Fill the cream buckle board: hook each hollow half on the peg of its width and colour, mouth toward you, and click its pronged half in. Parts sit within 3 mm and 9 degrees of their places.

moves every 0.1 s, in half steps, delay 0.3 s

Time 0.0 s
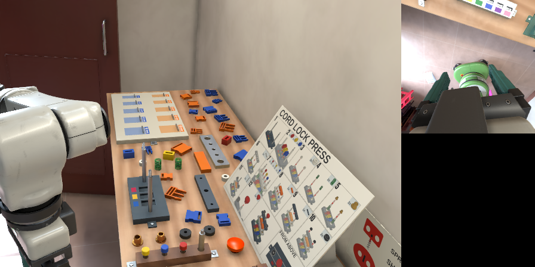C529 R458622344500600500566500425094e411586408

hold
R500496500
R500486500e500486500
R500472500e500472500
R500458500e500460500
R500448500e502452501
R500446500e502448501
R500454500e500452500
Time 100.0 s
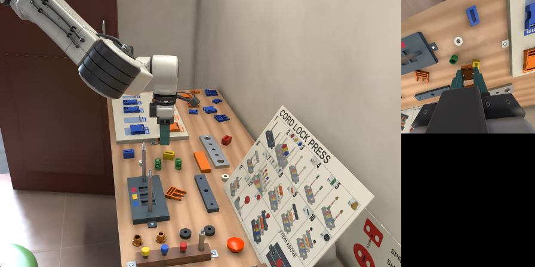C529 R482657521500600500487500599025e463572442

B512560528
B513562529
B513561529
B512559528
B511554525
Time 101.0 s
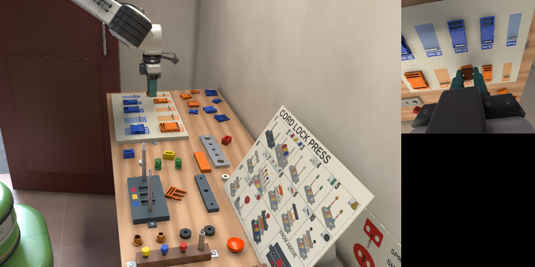C529 R460657609500600500469500595025e457572524

hold
hold
hold
hold
R501500504500518500500
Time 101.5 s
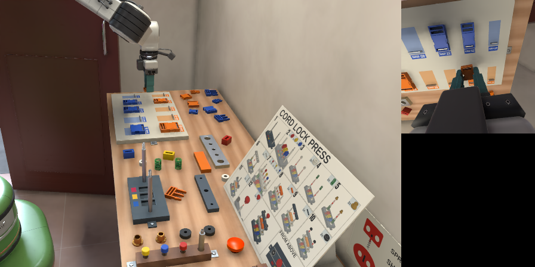C529 R456657617500600500467500594025e455572536

R504502508500536500500
R507502513500556500500
R508504515500570500500
R507504519500578500500
R507504519500580500500
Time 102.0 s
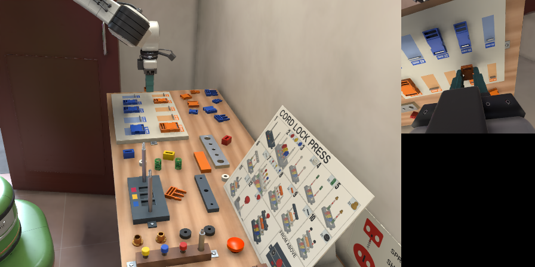C529 R457657619499600500490500600025e453576536

R507504519498582499500
R507504519500582500500
R507504519500582500500
R509504519500582500500
R509504519500580500500
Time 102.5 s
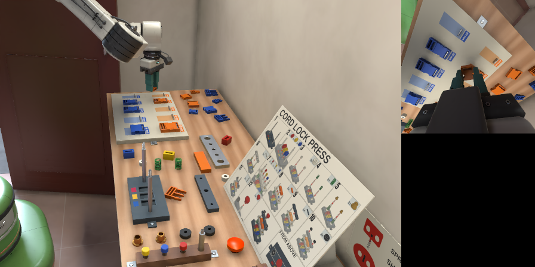C529 R459658624499600500559500580025e447590539

R509504519498580499500
R507504519498582499500
R507504519501582498500
R507504519501582498500
R507504519500582500500
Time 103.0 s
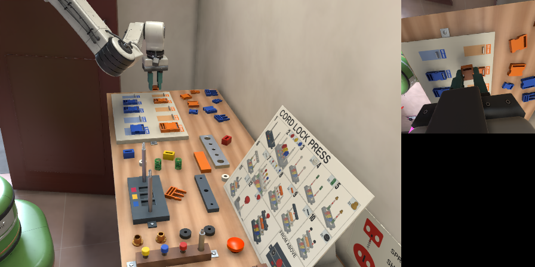C529 R461660629499600500598501518025e439603546

R507506519500580500500
R507506519500580500500
R509508519500582500500
R509510519500582500500e470530541
R507514519498578499500e473526540
